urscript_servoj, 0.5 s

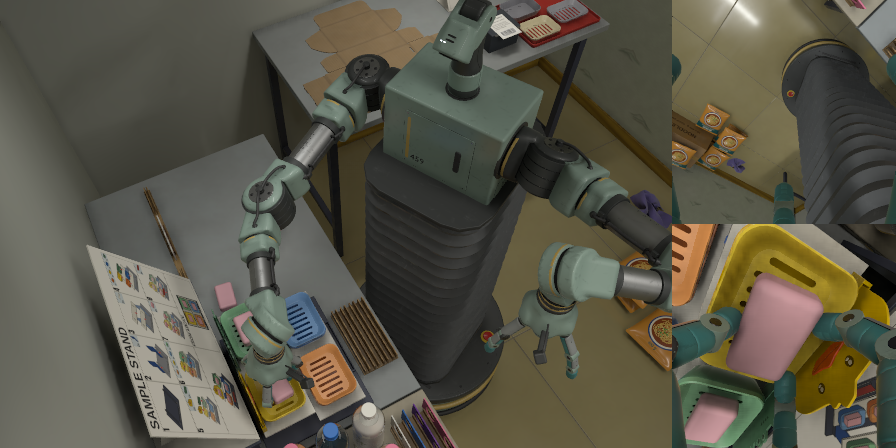R joints 81 4 -80 51 105 -109 106, 647 -41 181, 10 -5 -99, 90 -42 12, 54, tips 0 -41 147, 27 15 145, -29 18 146. L joints 113 73 -85 125 -121 137 -41, 344 361 378, 0 0 -100, 72 -70 -1, 142, tips 0 82 147, 71 -41 147, -71 -41 147. Torso joints 454. Base. Camera 913 393 1419, -44 -37 -82, -60 80 -4
servoj([1.4118, 0.0638, -1.3889, 0.8859, 1.8349, -1.8992, 1.8542]) # right
rq_move(158) # right
set_thumb([0.000, -0.041, 0.147]) # right
set_index([0.027, 0.015, 0.145]) # right
set_middle([-0.029, 0.018, 0.146]) # right
servoj([1.9640, 1.2696, -1.4916, 2.1740, -2.1155, 2.3961, -0.7130]) # left
rq_move(0) # left
set_thumb([0.000, 0.082, 0.147]) # left
set_index([0.071, -0.041, 0.147]) # left
set_middle([-0.071, -0.041, 0.147]) # left
set_torso([0.454])
set_base([0.000, 0.000, 0.0000])

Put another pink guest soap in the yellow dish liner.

servoj([1.4090, 0.0663, -1.3885, 0.8895, 1.8278, -1.8931, 1.8536]) # right
rq_move(185) # right
set_thumb([0.000, -0.025, 0.144]) # right
set_index([0.029, 0.010, 0.145]) # right
set_middle([-0.023, 0.005, 0.143]) # right
set_base([0.000, 0.000, 0.0002])
